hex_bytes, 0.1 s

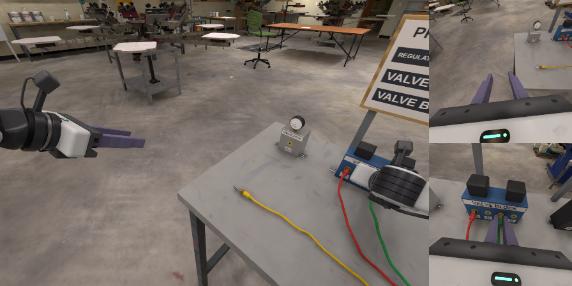R 470 431 381, 55 62 56, 72 0 -70, 13. L -205 280 396, 46 57 68, 83 0 -56, 45. Base. Camera 491, 0 59 80, 100 0 0

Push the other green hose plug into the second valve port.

8187FF820800800800FFF800800800800800800A63800800800
